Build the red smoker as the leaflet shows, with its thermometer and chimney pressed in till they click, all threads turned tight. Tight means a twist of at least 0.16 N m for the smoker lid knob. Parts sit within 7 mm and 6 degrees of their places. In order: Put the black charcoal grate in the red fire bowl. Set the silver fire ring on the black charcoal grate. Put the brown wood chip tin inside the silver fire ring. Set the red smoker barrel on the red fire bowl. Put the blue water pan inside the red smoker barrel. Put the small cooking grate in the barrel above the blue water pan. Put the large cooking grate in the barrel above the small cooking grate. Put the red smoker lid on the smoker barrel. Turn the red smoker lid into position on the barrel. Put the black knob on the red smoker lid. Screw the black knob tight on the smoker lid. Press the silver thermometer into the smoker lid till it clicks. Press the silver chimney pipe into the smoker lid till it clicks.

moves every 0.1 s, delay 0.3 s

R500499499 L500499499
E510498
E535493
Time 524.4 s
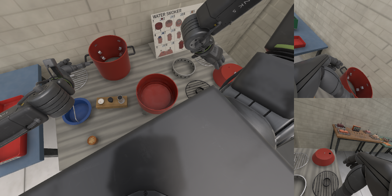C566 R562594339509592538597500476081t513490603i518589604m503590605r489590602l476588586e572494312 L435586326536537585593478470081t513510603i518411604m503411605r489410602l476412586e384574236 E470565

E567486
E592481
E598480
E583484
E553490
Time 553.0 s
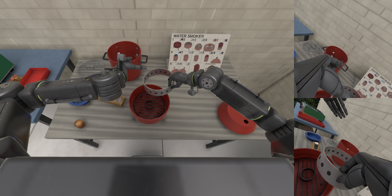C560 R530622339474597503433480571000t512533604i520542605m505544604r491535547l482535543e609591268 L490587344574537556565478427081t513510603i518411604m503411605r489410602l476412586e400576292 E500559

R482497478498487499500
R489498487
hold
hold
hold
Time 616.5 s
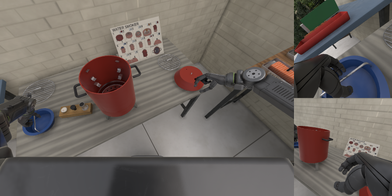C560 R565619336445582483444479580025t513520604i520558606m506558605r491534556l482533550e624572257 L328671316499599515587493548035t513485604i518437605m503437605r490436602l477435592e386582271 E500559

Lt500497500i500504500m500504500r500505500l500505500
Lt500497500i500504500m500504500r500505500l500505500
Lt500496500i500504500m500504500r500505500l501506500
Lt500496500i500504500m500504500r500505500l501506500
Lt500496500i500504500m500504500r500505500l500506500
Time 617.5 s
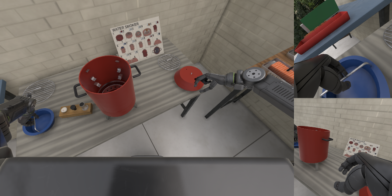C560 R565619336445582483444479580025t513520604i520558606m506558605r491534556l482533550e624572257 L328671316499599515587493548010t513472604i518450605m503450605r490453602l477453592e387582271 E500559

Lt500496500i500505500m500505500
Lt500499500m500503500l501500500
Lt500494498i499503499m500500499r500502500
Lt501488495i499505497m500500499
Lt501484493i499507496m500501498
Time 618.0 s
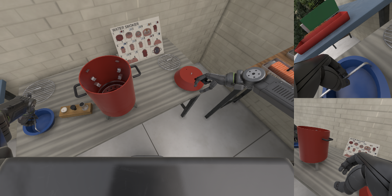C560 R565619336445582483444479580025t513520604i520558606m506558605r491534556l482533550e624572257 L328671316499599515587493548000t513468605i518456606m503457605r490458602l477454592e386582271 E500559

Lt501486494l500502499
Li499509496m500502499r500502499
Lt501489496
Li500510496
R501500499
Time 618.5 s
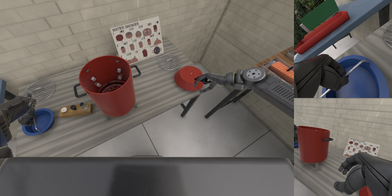C560 R565619336446582483444479580025t513520604i520558606m506558605r491534556l482533550e624572256 L328672316499599515587493548000t513464603i517456605m503457603r489460602l477456591e387582271 E500559

hold
Lr501502499
hold
hold
hold
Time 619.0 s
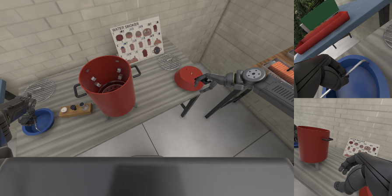C560 R565619336446582483444479580025t513520604i520558606m506558605r491534556l482533550e624572257 L328672316499599515587493548000t513464603i518456605m503458603r489460602l477456591e387582271 E500559

L501497499
hold
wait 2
L501492499
L501486499
L500477498e485479492
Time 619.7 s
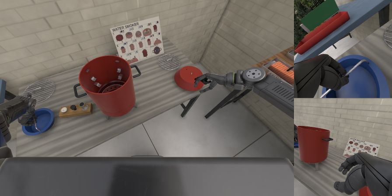C560 R565619336446582483444479580025t513520604i520558606m506558605r491534556l482533550e624572257 L328671316499599515587493548000t513464603i518456605m503458603r490461602l477456591e386582271 E500559

L502470499500501500500
L508462503500504500500
L516458509500507500500
L525455516500511500500
L531455521500515500500
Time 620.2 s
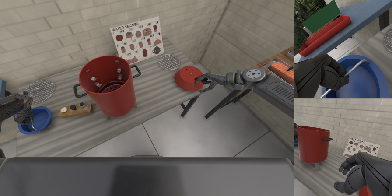C560 R565619336446582483444479580025t513520604i520558606m506558605r491534556l482533550e624572257 L329663316499599515588493547000t513464603i518456605m503458603r490461602l477456591e381573266 E500559

L535455524500517500500
L535456524500518499500
L536456524500518499500t501490496l501501500
L536456524500519499500
L536456525500519500500
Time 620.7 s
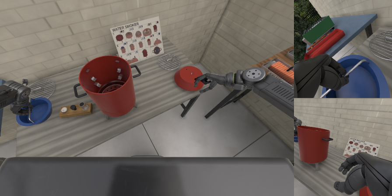C560 R565619336445582483444479580025t513520604i520558606m506558605r491534556l482533550e624572257 L340646323501599515595494531000t513464603i518456605m503458603r490461602l477456591e376564260 E500559

L535456525500519500500
L535456524500519500500
L536456524500519500500
L536456524500519500500
L536457524500520500500
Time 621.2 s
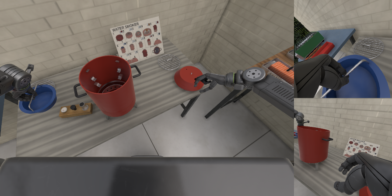C560 R565619336446582483444479580025t513520604i520558606m506558605r491534556l482533550e624572257 L356627335506599513600494502000t513464603i518457605m503458603r490461602l478456592e374557257 E500559

L535457524500520499500
L535456524500520499500e503493513
L535456524501519500500e504491516
L536456524501519500500e505489518
Re499502501 L536457524500520500500e506485519
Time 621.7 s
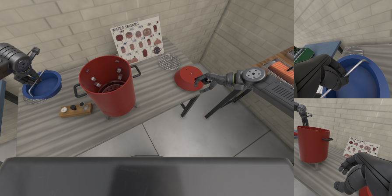C560 R565619336446582483444479580025t513520604i520558606m506558605r491534556l482533550e624572257 L371609346510599511596493473000t513464603i518457605m503458603r490461602l478456592e374555260 E500559

L536457524500520500500e507483520
Re500500501 L537457523500520500500e508482520
L538458521500520500500e509483520
L539460519500521500500e510481520
L539462517501521500500e510479518
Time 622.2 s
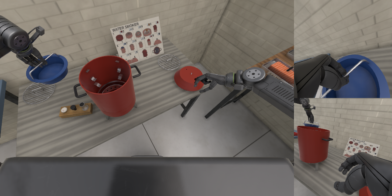C560 R565620336446582483444479580025t513520604i520558606m506558605r491534556l482533550e624573256 L384594355512599508586493450000t513464603i518457605m503458603r490461602l478456592e376551266 E500559

L540465514501521499500e510475515
L540468512500521499500e511476515
L540470509500521500500e511473512
L540473507500521500500e511474510
L540476504500521500500e511476509
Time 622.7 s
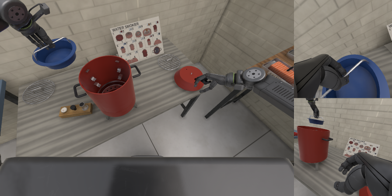C560 R565619336445582483444479580025t513520604i520558606m506558605r491534556l482533550e624572256 L401578363514599504567493426000t513464603i518457605m503458603r490461602l478456592e380542273 E500559

L540479501500521500500e510483509
L540483498500520500500e508489508
L540486495500521500500e507493508
L540490492500521499500e506495507
L541492490500521499500
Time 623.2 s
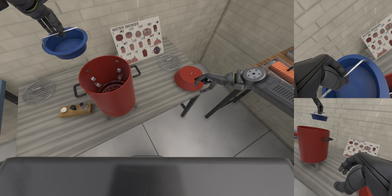C560 R565619336445582483444479580025t513520604i520558606m506558605r491534556l482533550e624572256 L418568366515599499542493409000t513464603i518457605m503458603r490461602l478456592e384532277 E500559

L541496486500520499500
L541499483500521500500t501491497i498509497r500502499l500501499
L541503480500521500500
L540505478500521500500
L539509475500520499500
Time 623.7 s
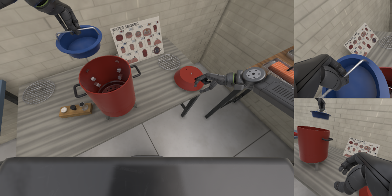C560 R565619336445582483444479580025t513520604i520558606m506558605r491534556l482533550e624572256 L435565362514599495513493401000t513464603i518457605m503458603r490461602l478456592e386530280 E500559

L537511474500519499500t501489496i500510496m500501500e502501503
L531511477500516499500
L523508481500512500500
L514504488500507500500
Lm500501500l499499500
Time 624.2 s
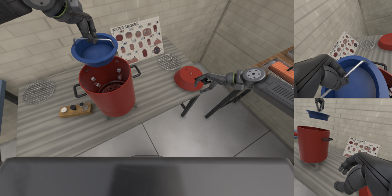C560 R565619336445582483444479580025t513520604i520558606m506558605r491534556l482533550e624572256 L452568353512599491483493402000t513465604i517456605m503458603r490461601l477457591e387531282 E500559

hold
hold
hold
hold
hold
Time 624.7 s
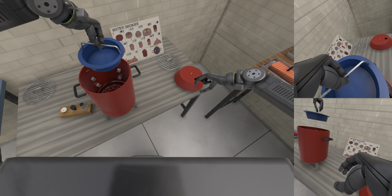C560 R565619336445582483444479580025t513520604i520558606m506558605r491534556l482533550e623572256 L457570349511599490475493403000t513465604i517456605m503459604r490461602l477456591e387531282 E500559

L498500498
hold
hold
hold
hold
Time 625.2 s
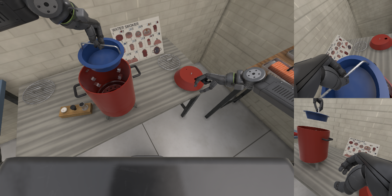C560 R565619336445582483444479580025t513520604i520558606m506558605r491534556l482533550e623572256 L456570349511599490475493403000t513465604i517456605m503459604r490461602l476456591e387531282 E500559

hold
B502495506
B505486516
B509476527
B513468538
